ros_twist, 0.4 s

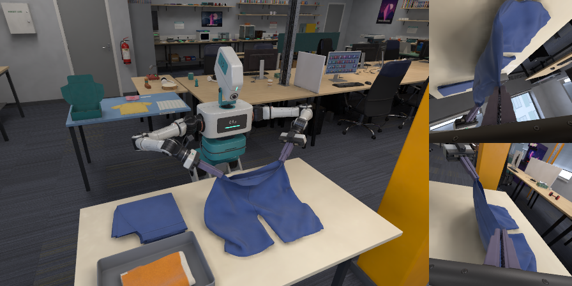R 525 -270 986, 49 74 -46, 87 -46 19, 4. L 538 72 984, 45 -77 -45, 89 41 19, 3. Base. Camera 1375 -700 1635, -80 38 -46, 42 91 1

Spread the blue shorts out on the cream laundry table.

right_twist: {linear: {x: -0.024, y: 0.001, z: -0.027}, angular: {x: 0.22, y: -0.22, z: 0.44}}
right_gripper: {position: 0.006}
left_twist: {linear: {x: -0.024, y: 0.000, z: -0.026}, angular: {x: -0.22, y: -0.19, z: -0.45}}
left_gripper: {position: 0.000}
cmd_vel: {linear: {x: 0.000, y: 0.000}, angular: {z: 0.000}}
